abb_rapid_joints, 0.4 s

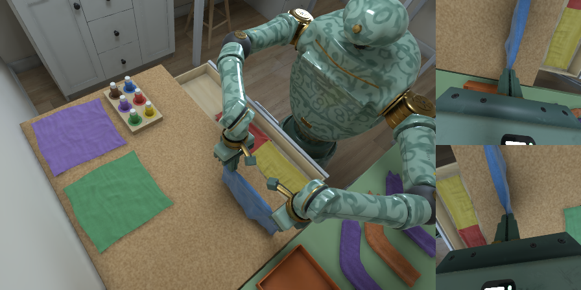R joints 114 4 -92 59 -109 102 -66, 622 23 914, 1 18 -98, 100 -1 1, 2. L joints 110 39 -84 79 -118 112 -85, 619 215 916, 1 -17 -98, -100 0 -1, 2. Torso joints 181. Base. Camera 947 237 1636, -39 -35 -85, -78 61 11
T_ROB_R: MoveAbsJ [114.3,3.8,-91.6,58.9,-108.8,101.6,-66.2], vmax, fine, tool0;
T_ROB_R: g_MoveTo 2.3;
T_ROB_L: MoveAbsJ [110.0,38.6,-84.0,79.0,-118.0,111.9,-85.2], vmax, fine, tool0;
T_ROB_L: g_MoveTo 2.2;
Set_torso [180.9];
Set_base [0.0,0.0,0.0];

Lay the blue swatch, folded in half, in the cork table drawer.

T_ROB_R: MoveAbsJ [116.5,12.7,-89.6,78.7,-108.9,102.5,-55.3], vmax, fine, tool0;
T_ROB_R: g_MoveTo 3.6;
T_ROB_L: MoveAbsJ [111.3,43.5,-81.7,94.1,-117.2,114.2,-76.1], vmax, fine, tool0;
T_ROB_L: g_MoveTo 3.5;
